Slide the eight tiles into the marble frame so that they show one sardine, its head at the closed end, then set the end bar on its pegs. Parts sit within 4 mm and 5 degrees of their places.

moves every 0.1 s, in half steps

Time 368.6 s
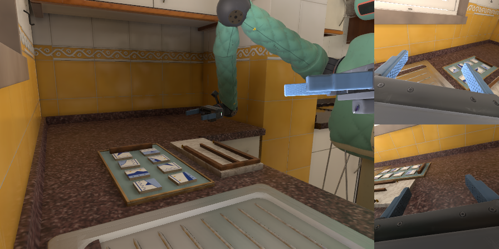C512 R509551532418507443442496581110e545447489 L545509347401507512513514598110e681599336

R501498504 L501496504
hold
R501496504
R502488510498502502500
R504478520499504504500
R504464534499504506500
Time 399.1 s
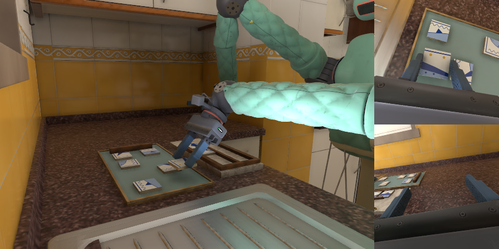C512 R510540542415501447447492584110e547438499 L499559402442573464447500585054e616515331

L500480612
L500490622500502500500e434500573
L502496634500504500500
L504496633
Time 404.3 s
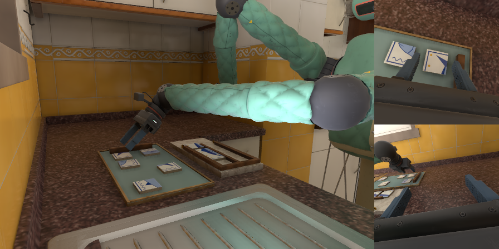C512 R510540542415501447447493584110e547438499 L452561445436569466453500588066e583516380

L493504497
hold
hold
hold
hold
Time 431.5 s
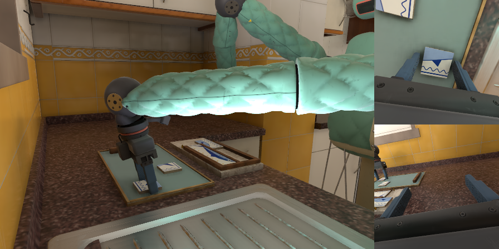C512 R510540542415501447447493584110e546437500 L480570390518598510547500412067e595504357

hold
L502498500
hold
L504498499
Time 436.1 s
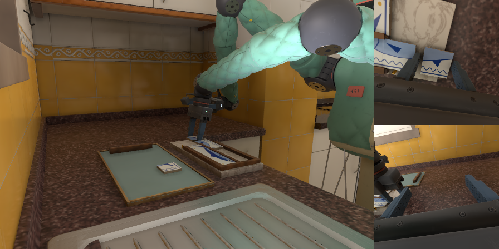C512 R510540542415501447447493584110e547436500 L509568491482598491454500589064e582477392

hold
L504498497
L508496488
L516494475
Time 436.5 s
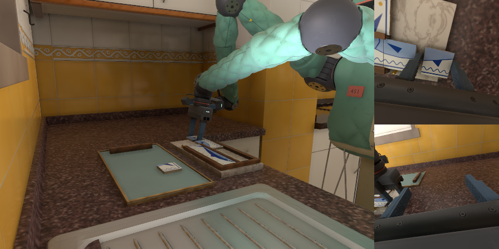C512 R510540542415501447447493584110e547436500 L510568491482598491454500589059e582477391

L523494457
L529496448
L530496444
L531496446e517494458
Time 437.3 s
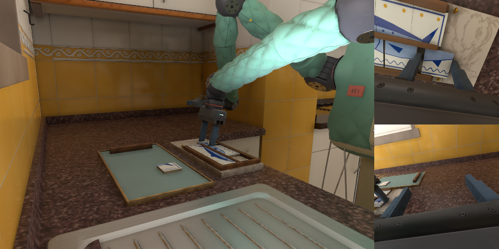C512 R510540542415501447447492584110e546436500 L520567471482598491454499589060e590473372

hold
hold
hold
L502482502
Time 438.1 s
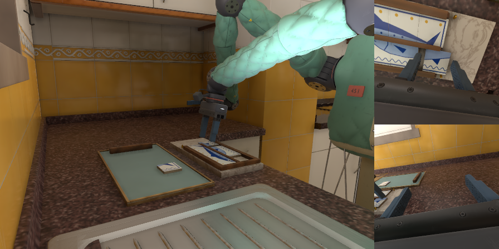C512 R510540542415501447447493584110e546436500 L520561469480598490458500591060e592470370

L466474437495550517500
L456482417496566523500e542514421
L455490411499574527500e550526409
L452492407501574528500
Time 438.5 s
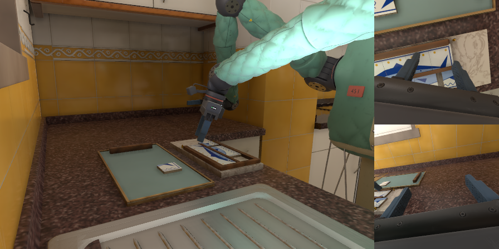C512 R510540542415501447447492584110e547436500 L511557453463593501501500600066e602470354

L456496417505570526500
L459498424506566521500
L462500428508562521500
L468500437510554519500
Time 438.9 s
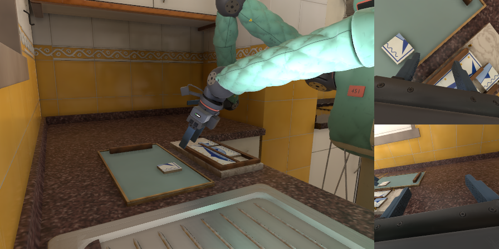C512 R510540542415501447447492584110e546437501 L502557437454586525547500588066e614481336

L472504438511552516500
L473504444511548514500
L473508444512548512500
L476510449512544510500
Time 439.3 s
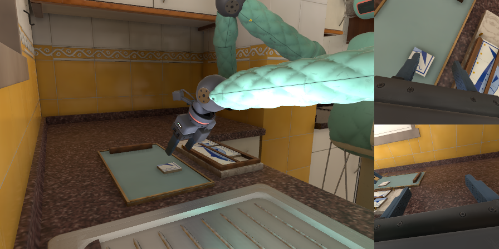C512 R510540542415501447447492584110e546437501 L496559424459578547575500566066e621498327

L479514451512540510500
L486512468510530508500
L492510481505518505500
L499502494502508502500
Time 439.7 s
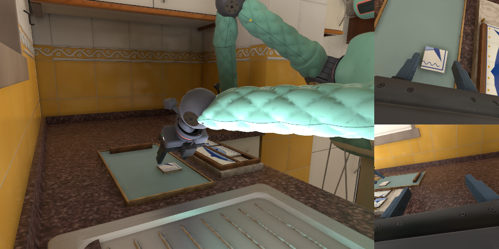C512 R510540542415501447447492584110e546437501 L492562416467573560588500548066e623512325

hold
hold
hold
hold
hold
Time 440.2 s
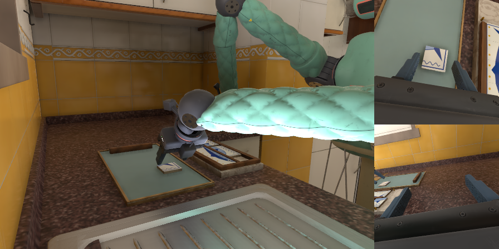C512 R510540542415501447447492584110e546437501 L492562416468572561588500547066e623513326

hold
L500496502498500500500
hold
hold
hold
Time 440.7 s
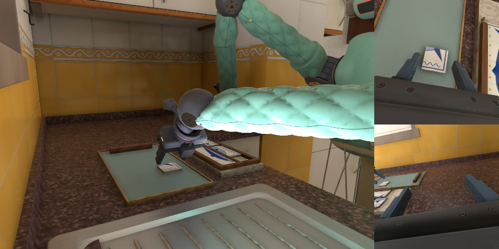C512 R510540542415501447447492584110e546437501 L491562416468573560588500547066e622512326

L498508511
L492522522e472518526
L492526522e474522525
L494520513e485520517
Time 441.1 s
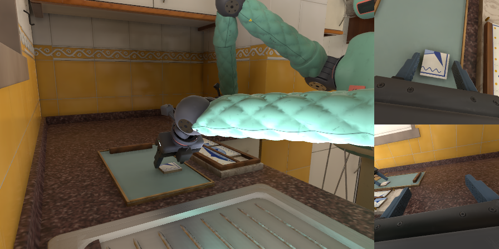C512 R510540542415501447447493584110e546436501 L490567420468573560588500547066e620514328

L501514506
hold
L504498499
L502498500500500500478
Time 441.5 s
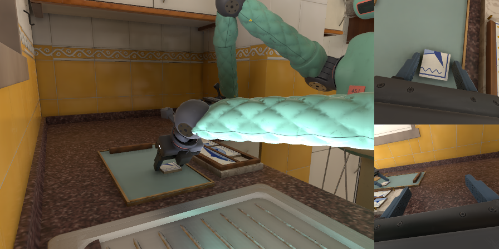C512 R510540542415501447447492584110e546436501 L490569420468573560588500547066e619515329

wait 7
L504496499
hold
L504496499
hold
hold
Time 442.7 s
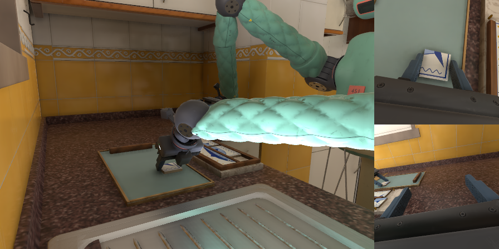C512 R510540542415501447447492584110e546437501 L490569420468573560588500547054e619515329

L504482499
L504464501
L505452507500496500500
L507452515500490500500
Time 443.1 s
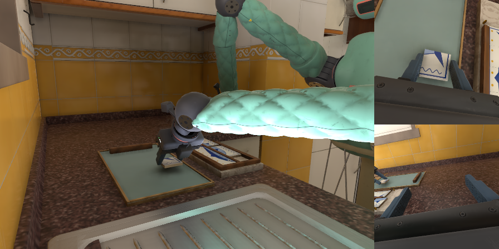C512 R510540542415501447447492584110e546437501 L490564420468573560588500547054e620512328

L512458532500478502500
L517470550500466502500
L521478559500460500500
L521486557500462500500e480428522
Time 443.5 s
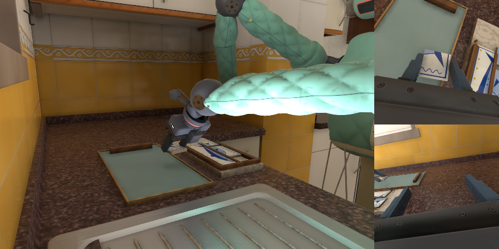C512 R510540542415501447447492584110e546437501 L493557430455573552576500565054e619499328

L521492557500462500500
L523496557500462500500
L523498559500458498500e468486534
L524498565500454498500
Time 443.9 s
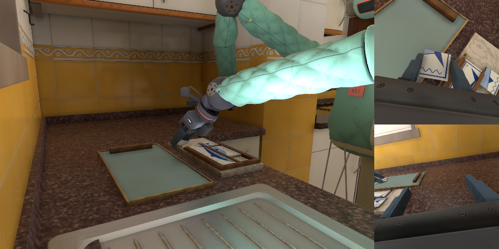C512 R510540542415501447447493584110e546437501 L497556442443573537555500584054e615486334

L527498568500452500500
L528494574500448502500
L531496582502442502500
L533496589502438500500e421518602
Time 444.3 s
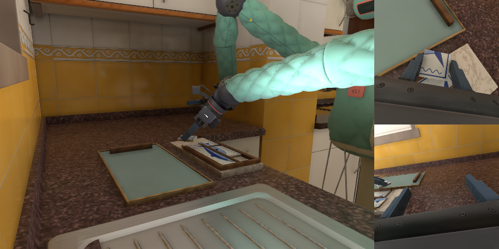C512 R510540542415501447447493584110e546437501 L502556458433573513519500598054e604490346

L537502599500432500500e414510626
L539508603498428500500e411514647
L538516595500434500500e425526642
L533520581500442500500e439532631
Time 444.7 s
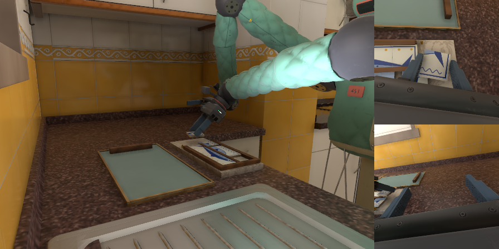C512 R510540542415501447447493584110e546436500 L508558476433573484477500597054e586492374

L524518551500462500500
L515512524500480500500
L507506507
hold
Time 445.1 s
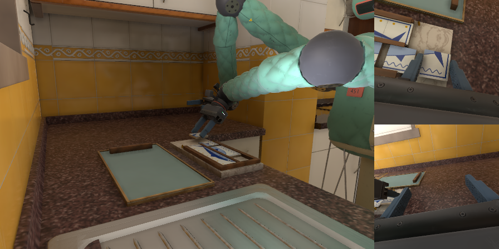C512 R510540542415501447447492584110e547436500 L512562486439573468454500589054e581495386

hold
hold
hold
L503510495
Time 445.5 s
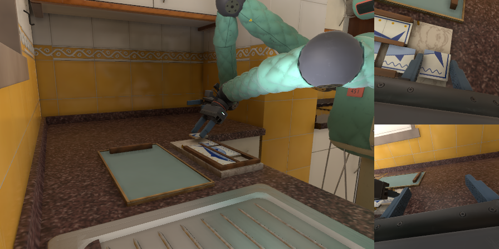C512 R510540542415501447447493584110e547436500 L512562487439573469454500589054e581495386

L502520491500498500500
L504520491
L505510495500500500510
L504502497500500500506
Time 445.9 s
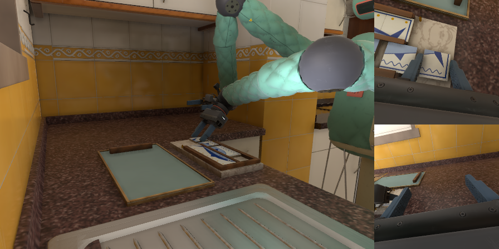C512 R510540542415501447447492584110e547436500 L512566485439573468453500588054e581497385

hold
hold
L504498497
L508496486
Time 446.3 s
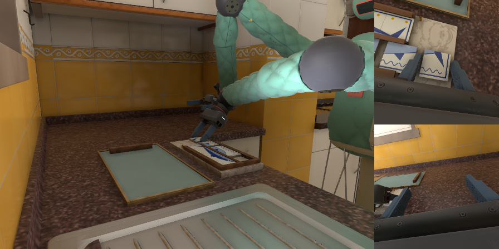C512 R510540542415501447447493584110e547436500 L512566485440573468453500588059e581498385

L516494475
L523494459
L529494450
L530496444e521494449
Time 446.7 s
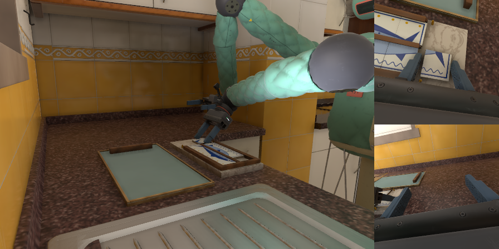C512 R510540542415501447447493584110e547436500 L516566477439573468453500588060e584497377

L529498450
L522498463
L514498475
L508498488
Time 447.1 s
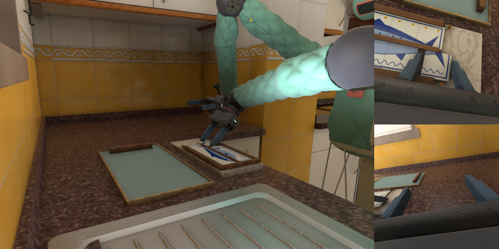C512 R510540542415501447447492584110e547436500 L520566470439573468453500588060e588495370

hold
hold
hold
L502482502
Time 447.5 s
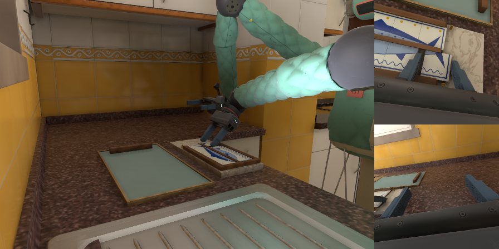C512 R510540542415501447447493584110e547436500 L520566469440573468453500588060e588495370

L499470506
L495472515
L487484531
L472494558
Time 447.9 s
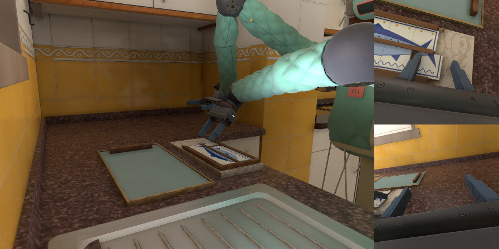C512 R510540542415501447447492584110e547436500 L519562472440573468453500588060e587494373

L464502580e466516580
L468508571e471516573
L482508544
L495512515
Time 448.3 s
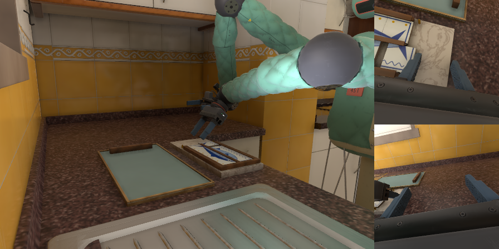C512 R510541543415501447447493584110e546436500 L511564487440573467453500588060e581495386

L504514497
L510510486
L512502479
L514496477
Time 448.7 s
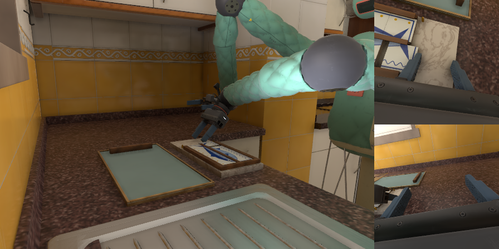C512 R510540542415501447447492584110e546436500 L513566483440573468453500588060e581497384

L514496477
L513496481
L509496484
L506498491
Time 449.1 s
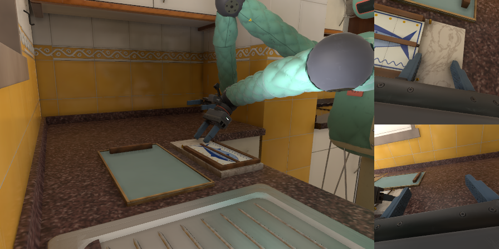C512 R510540542415501447447493584110e546436500 L515566480439573468453500588059e583497380

hold
hold
L502484502
L500468502
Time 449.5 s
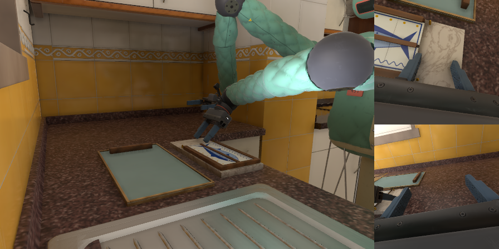C512 R510540542415501447447493584110e546436500 L515565480439573468453500588060e583496380

L496456499
L485456497500500500478
L457464488500500502500e499484506
L427470479498500502500
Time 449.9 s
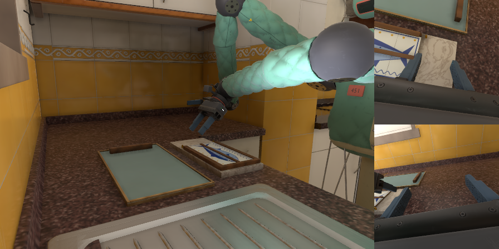C512 R510540542415501447447493584110e546436500 L508556479439572468453500588047e583492380

L401482470498500502500
L388490466499498504500
L383496463
L381496463499500504500e489518528
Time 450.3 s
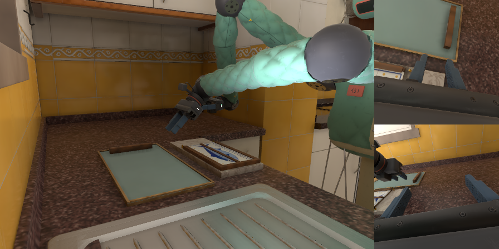C512 R510540542415501447447493584110e546436500 L483555471439571466452500588038e582492383

L383500463499500504500e485520539
L388502466499500504500e484524546
L394508467499498504500
L412510474499500504500
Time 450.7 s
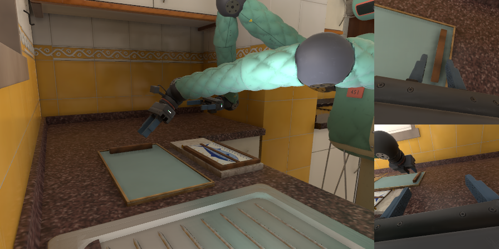C512 R510540542415501447447493584110e547436500 L462557465438570465451500587038e580495391

L444508482
L474506491
L493502495
hold
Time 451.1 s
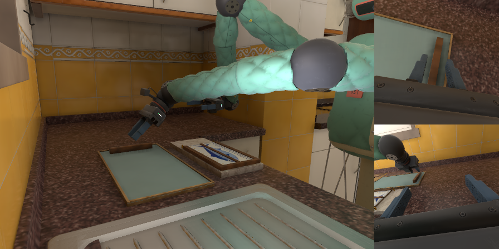C512 R510540542415501447447493584110e547436500 L454559462437569465452500588038e578498394

hold
hold
L495506497
L491514494500502502500
L488520492500504500500
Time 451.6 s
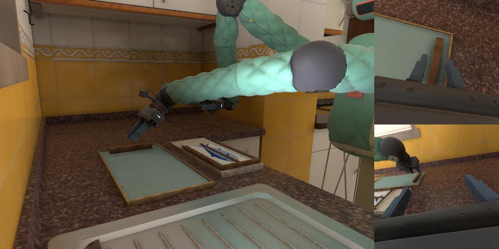C512 R510540542415501447447493584110e547436500 L453561462436569465452500588038e578499395

L488518492500504500500
L491518494
L493518495
L498512498
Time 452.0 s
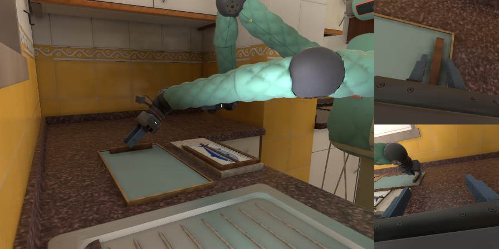C512 R510540542415501447447493584110e547436500 L450565461436569467454500589038e578502395

L502504500
hold
L504496499500502500471
hold
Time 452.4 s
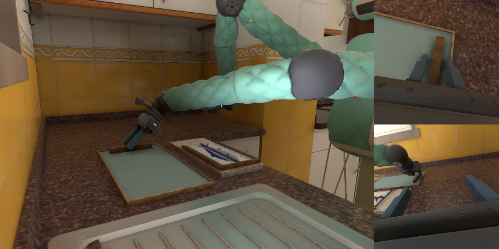C512 R510540542415501447447493584110e547436500 L450566461436569467454500589038e578503395

hold
hold
hold
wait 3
L504482499
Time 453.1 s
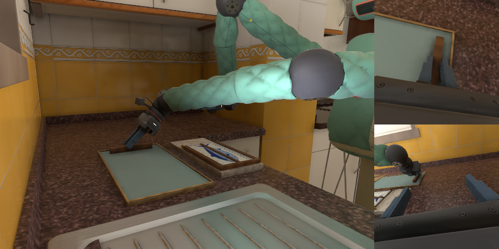C512 R510540542415501447447493584110e547436500 L450566461435569467454500589017e578503395

L504466499
L510454500
L523454502
L547460503
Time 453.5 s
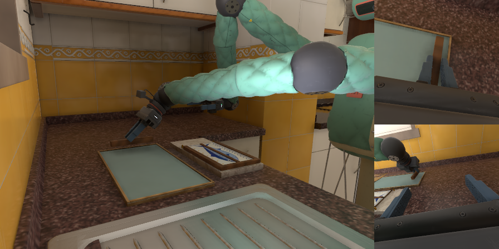C512 R510540542415501447447493584110e547436500 L452559461435569467455500589017e579499393

L574468507500498500500
L600484512e513484461
L614492513e513484461
L619496515
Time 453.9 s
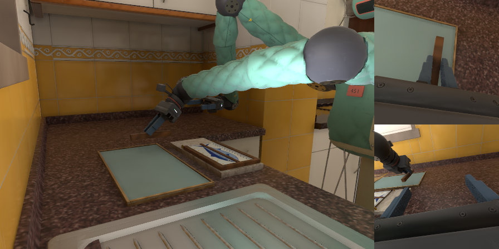C512 R510540542415501447447492584110e546436500 L470555464435568467454500589017e582492383

L621500516
L621504516
L617508515500498500500
L610514514e507506482
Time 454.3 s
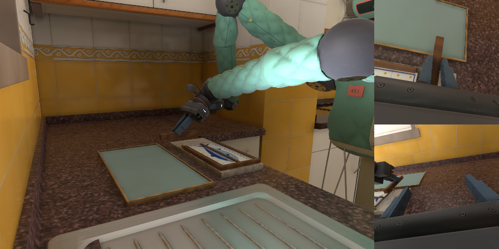C512 R510540542415501447447493584110e546436500 L495556467435568467454499589017e586491375

L592516511
L563514509
L533510504
L514506501
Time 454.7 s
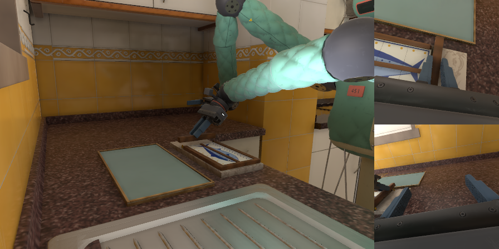C512 R510540542415501447447493584110e546436500 L508558469435568466453499588017e587491373

hold
L504498499
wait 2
L504500499
L504504499
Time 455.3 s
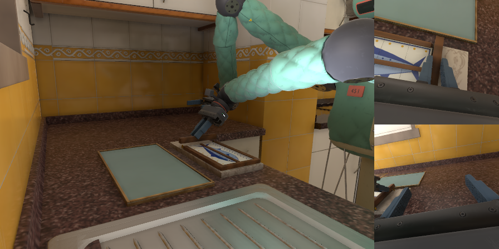C512 R510540542415501447447493584110e546436500 L509559469436569466453500588017e587492373

L504508499
L504508499
L504508499
L504506499
